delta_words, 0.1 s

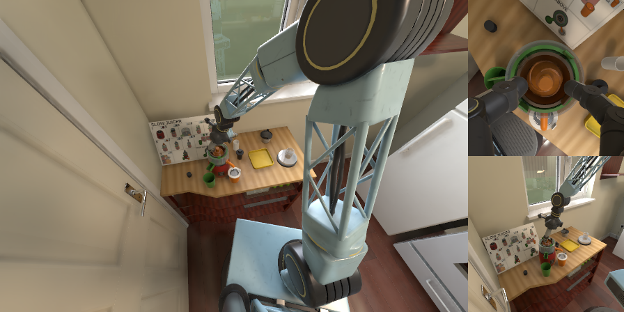R -91 657 560, -23 95 22, 64 -2 77, 46, tips 0 -36 176, 30 125 157, 0 34 178, -30 125 157. Camera 920, 0 80 60, 100 0 0

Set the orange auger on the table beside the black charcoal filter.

R down 23 away 1 tipaway 0 close 8t500505500i500500500m500496500r500499500
